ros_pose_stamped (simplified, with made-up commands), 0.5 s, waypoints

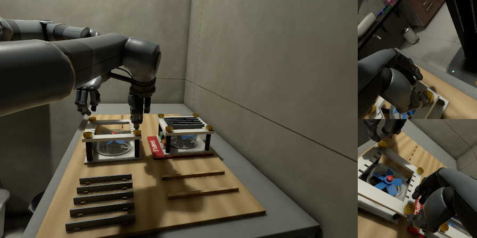R 539 37 963, 0 1 -100, 8 100 1, 30, tips 16 23 123, 26 70 125, 6 70 125, -13 40 66. L 389 174 963, 0 0 -100, 42 91 0, 31, tips 17 -23 123, 26 -70 124, 6 -70 124, -13 -40 66. Base. Camera 500 -567 1171, 26 92 -31, 97 -25 7
right_pose: {position: {x: 0.5393, y: 0.0367, z: 0.9631}, orientation: {x: -0.041, y: -0.999, z: -0.004, w: 0.000}}
right_gripper: {position: 0.0304}
right_thumb: {thumb_x: 0.0163, thumb_y: 0.0232, thumb_z: 0.1233}
right_index: {index_x: 0.0256, index_y: 0.0699, index_z: 0.1247}
right_middle: {middle_x: 0.0056, middle_y: 0.0703, middle_z: 0.1249}
right_ring: {ring_x: -0.0131, ring_y: 0.0399, ring_z: 0.0663}
left_pose: {position: {x: 0.3892, y: 0.1736, z: 0.9633}, orientation: {x: 0.215, y: 0.977, z: 0.002, w: 0.001}}
left_gripper: {position: 0.0306}
left_thumb: {thumb_x: 0.0172, thumb_y: -0.0230, thumb_z: 0.1233}
left_index: {index_x: 0.0256, index_y: -0.0699, index_z: 0.1244}
left_middle: {middle_x: 0.0056, middle_y: -0.0703, middle_z: 0.1243}
left_ring: {ring_x: -0.0131, ring_y: -0.0402, ring_z: 0.0665}
base: {forward: 0.0000, left: 0.0000, turn_left: 0.000}

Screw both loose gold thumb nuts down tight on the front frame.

right_pose: {position: {x: 0.5415, y: 0.0432, z: 0.9362}, orientation: {x: -0.041, y: -0.999, z: -0.001, w: -0.003}}
right_gripper: {position: 0.0210}
right_thumb: {thumb_x: 0.0178, thumb_y: 0.0314, thumb_z: 0.1222}
right_index: {index_x: 0.0255, index_y: 0.0648, index_z: 0.1235}
right_middle: {middle_x: 0.0056, middle_y: 0.0647, middle_z: 0.1237}
right_ring: {ring_x: -0.0131, ring_y: 0.0399, ring_z: 0.0652}
left_pose: {position: {x: 0.3944, y: 0.1822, z: 0.9370}, orientation: {x: 0.215, y: 0.977, z: -0.004, w: 0.002}}
left_gripper: {position: 0.0204}
left_thumb: {thumb_x: 0.0172, thumb_y: -0.0331, thumb_z: 0.1211}
left_index: {index_x: 0.0256, index_y: -0.0653, index_z: 0.1233}
left_middle: {middle_x: 0.0056, middle_y: -0.0652, middle_z: 0.1232}
left_ring: {ring_x: -0.0131, ring_y: -0.0402, ring_z: 0.0644}
base: {forward: 0.0000, left: 0.0000, turn_left: 0.001}
